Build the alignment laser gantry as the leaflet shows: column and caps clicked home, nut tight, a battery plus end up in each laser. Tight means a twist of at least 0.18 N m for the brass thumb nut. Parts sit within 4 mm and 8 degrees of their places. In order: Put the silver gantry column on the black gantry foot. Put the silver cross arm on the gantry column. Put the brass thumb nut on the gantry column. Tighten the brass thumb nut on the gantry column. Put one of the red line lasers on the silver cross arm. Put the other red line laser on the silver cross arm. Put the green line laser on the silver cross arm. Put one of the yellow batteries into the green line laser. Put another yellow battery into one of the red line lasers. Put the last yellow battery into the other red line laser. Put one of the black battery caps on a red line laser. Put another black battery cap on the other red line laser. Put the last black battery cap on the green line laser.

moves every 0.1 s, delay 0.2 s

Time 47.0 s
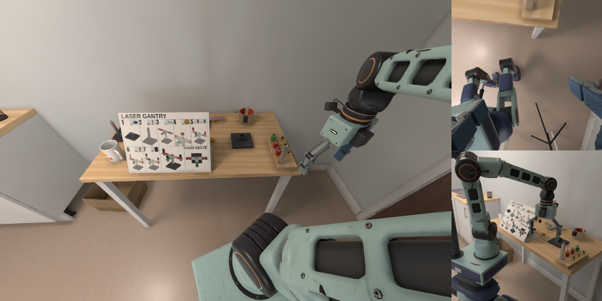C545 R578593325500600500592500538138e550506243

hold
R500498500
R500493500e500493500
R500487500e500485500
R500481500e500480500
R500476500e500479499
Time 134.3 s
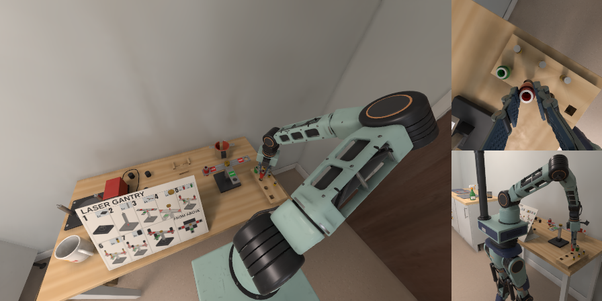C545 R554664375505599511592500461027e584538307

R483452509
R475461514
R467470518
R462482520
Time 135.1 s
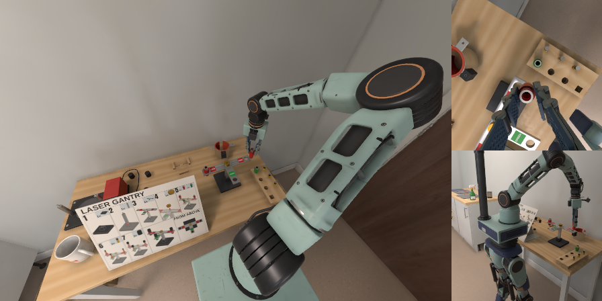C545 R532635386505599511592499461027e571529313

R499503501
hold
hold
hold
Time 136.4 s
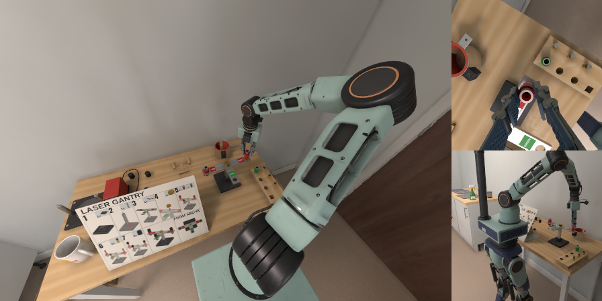C545 R530641387505599511592500461027e571531315

R500506500
R500506500
R500505500
R500505500
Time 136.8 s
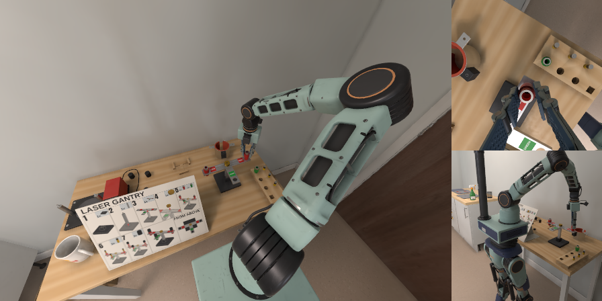C545 R530643387505599511592500461027e571532316

R500506500
R500506500
R500505500
R500504500
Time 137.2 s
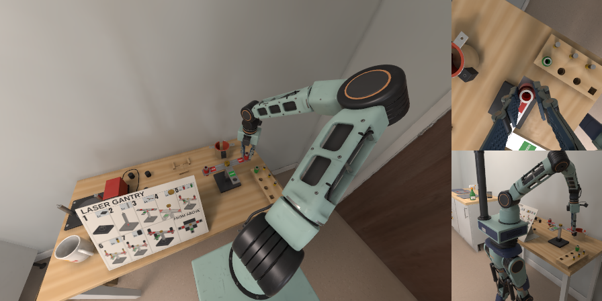C545 R530646387505599511592500461027e571533317

R500503500
R500503500
R500503500
R500500500
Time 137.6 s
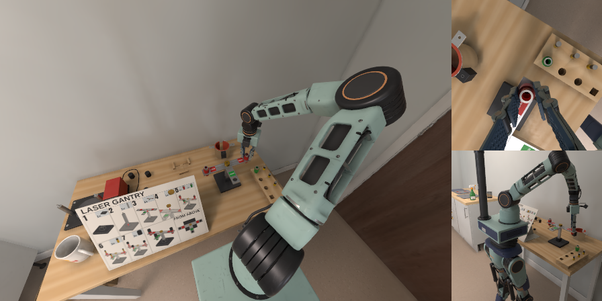C545 R530648387505599511592500461027e571534318

hold
hold
hold
hold
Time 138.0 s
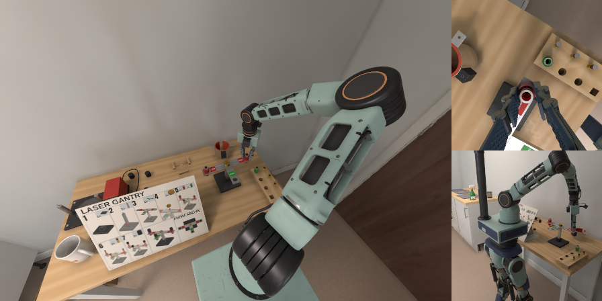C545 R530648387505599511592500461027e571534318

hold
R500500500500500500513
hold
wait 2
R500499500
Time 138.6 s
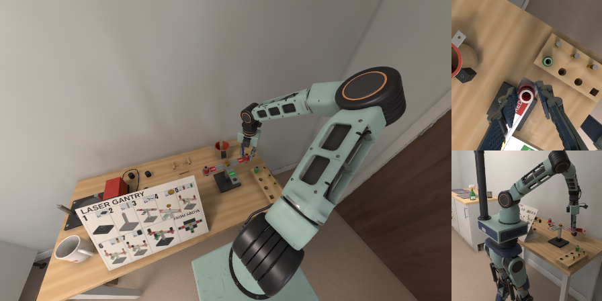C545 R530648387505599511592500461040e571534318

R500491500500499500500
R500480500500498500500
R501472500500498500500
R500469500500498500510
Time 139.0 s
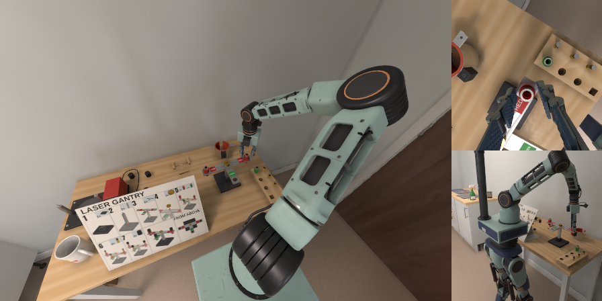C545 R530643387505599511593500462040e571532316

R500460500500497500500
R501450501500497500500
R501442501500496500500
R501441500500495500500
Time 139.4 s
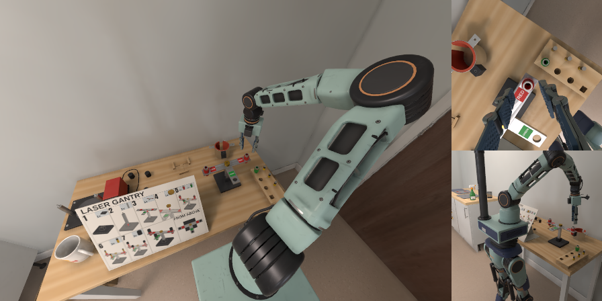C545 R530625387504599512594500466050e570525308

R502440501500495499500
R502440501499495499500
R502441501499494500500e496493492
R503439501499493500500e496495494
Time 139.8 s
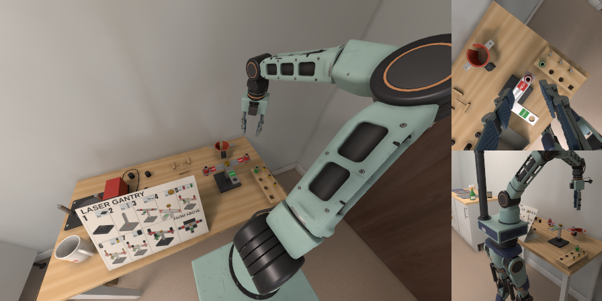C545 R531599387504599513596500474050e567519301

R505440501500492500500
R505442502500491500500
R507451502499489500500
R510463502499488499500
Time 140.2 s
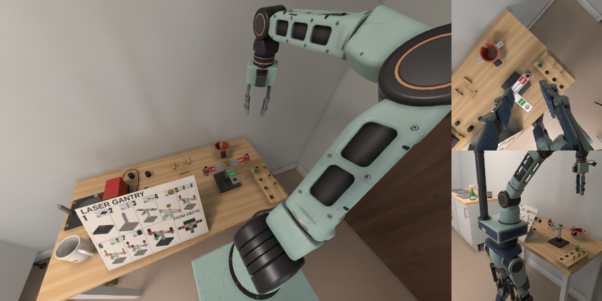C545 R532572387501599513599500485050e565516298

R512484502500488499500
R514503502500487500500
R520520503500484500500
R523531503500480500500
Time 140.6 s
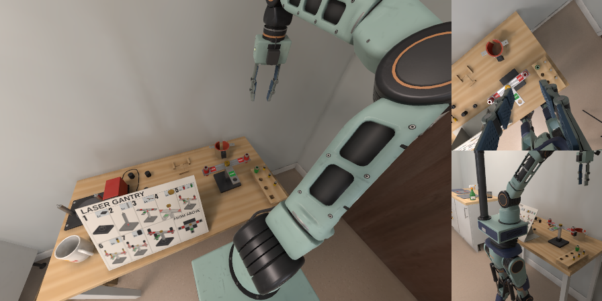C545 R536563387500599513600500502050e565517299

R520539502500481500500e529522500
R515546502500484500500
R511553502500487500500
R507558501500490500500
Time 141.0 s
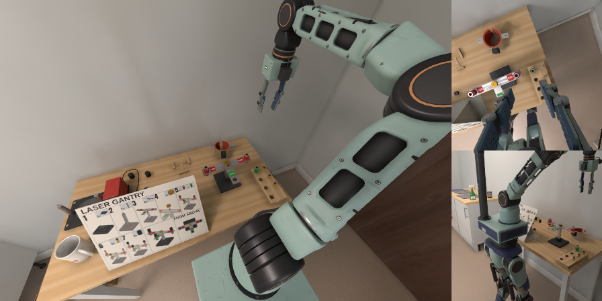C545 R545580389496599512595500532050e578527300

R505559500500492500500e520523502
R504560500500492500500e519525504
R503560500500493500500e517525505
R502561500500494500500
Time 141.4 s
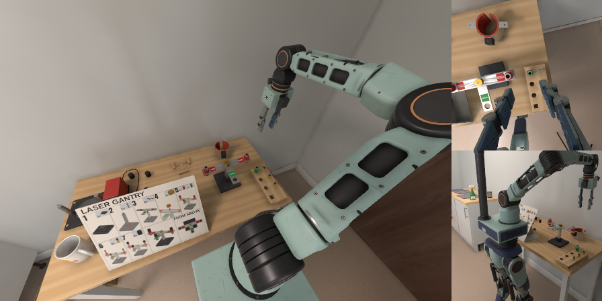C545 R548606389495599511589500545050e587537301

R501560500501494500500
R501559499501494500500
R501560499500494500500e511529510
R501559500500495500500e510531512
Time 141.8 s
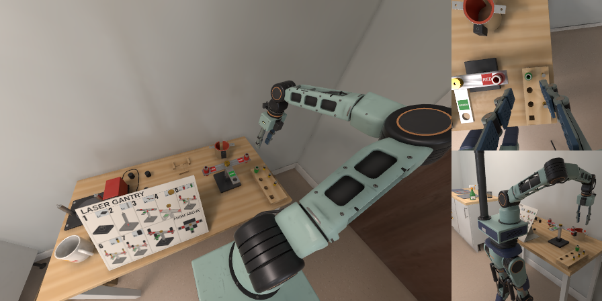C545 R549634389494599510585500553050e592547305

R500556500500496500500
R499550499501496500500e502519511
R500538500501497500500e497507509
R501525500e497504507
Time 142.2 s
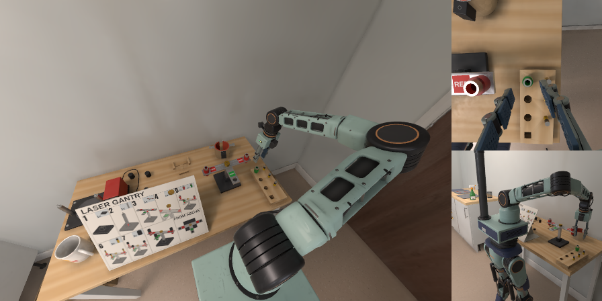C545 R549659389493599510581500559050e595560310

R501512500500499500500e499502503
R500504500
hold
hold
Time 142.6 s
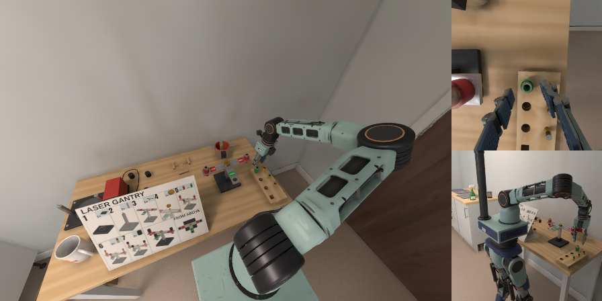C545 R549666389492599510579500561050e594561313

R500510499500501500494
R500520499
R499523500e497506508
R499521500e494500509
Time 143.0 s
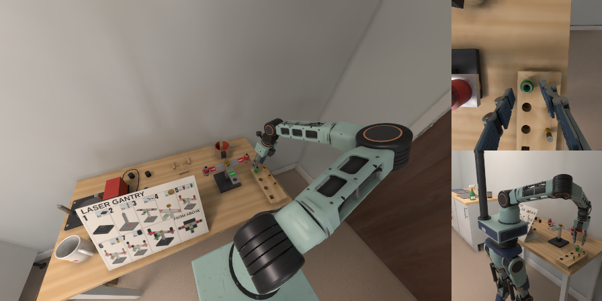C545 R549670389493599510580500560044e594563314

R500518500e495500507
R500515500
R500508500
hold
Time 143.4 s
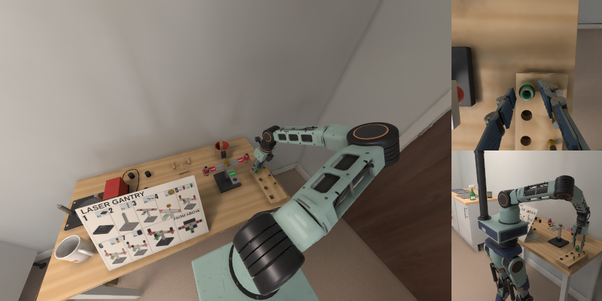C545 R549677389493599510580500560044e592563317

hold
R500500500500500500460
R500500500500500500460
R500500500500500500460
R500500500500500500462
